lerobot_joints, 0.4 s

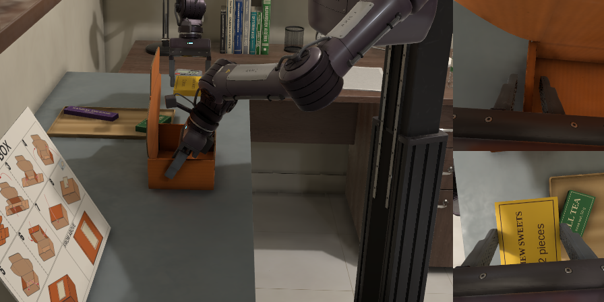R joints 75 103 -105 108 -53 13 23, 306 -444 129, 11 32 -94, 94 -35 -1, 84. L joints 54 15 -94 87 -39 -53 114, 466 -74 50, 48 -18 -86, -35 -94 0, 30. Torso joints 834. Base. Camera 887 1387 739, -33 -86 -39, -94 35 2
{"right_j1.pos": 74.6, "right_j2.pos": 103.3, "right_j3.pos": -104.8, "right_j4.pos": 107.9, "right_j5.pos": -52.7, "right_j6.pos": 13.1, "right_j7.pos": 23.5, "right_grip.pos": 76, "left_j1.pos": 53.6, "left_j2.pos": 14.9, "left_j3.pos": -93.6, "left_j4.pos": 87.5, "left_j5.pos": -39.2, "left_j6.pos": -53.1, "left_j7.pos": 113.7, "left_grip.pos": 27, "t1.pos": 833.5, "forward.pos": 0.0, "left.pos": 0.0, "turn_left.pos": 0.0}

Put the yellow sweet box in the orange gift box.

{"right_j1.pos": 74.8, "right_j2.pos": 102.7, "right_j3.pos": -105.3, "right_j4.pos": 111.6, "right_j5.pos": -51.7, "right_j6.pos": 10.4, "right_j7.pos": 26.9, "right_grip.pos": 74, "left_j1.pos": 53.7, "left_j2.pos": 20.0, "left_j3.pos": -84.9, "left_j4.pos": 99.3, "left_j5.pos": -55.3, "left_j6.pos": -56.2, "left_j7.pos": 120.6, "left_grip.pos": 27, "t1.pos": 833.3, "forward.pos": 0.0, "left.pos": 0.1, "turn_left.pos": 0.0}
